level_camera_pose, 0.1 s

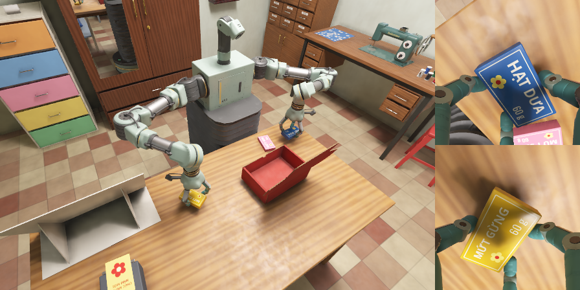R -91 825 527, 0 100 0, 47 0 88, 62, tips 0 -49 147, 27 20 145, -28 21 145. L 395 825 928, 0 100 0, 51 0 -86, 64, tips 0 49 147, 29 -18 146, -30 -18 146. Base. Camera 876, 0 71 70, 100 -1 0
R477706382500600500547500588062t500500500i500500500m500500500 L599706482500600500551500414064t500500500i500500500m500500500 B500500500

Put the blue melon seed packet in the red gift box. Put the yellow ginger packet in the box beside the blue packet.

R477706382500600499547500588044t500514498i496492498m505491498 L598703481500600500558500418049t500486498i499510498m502510499
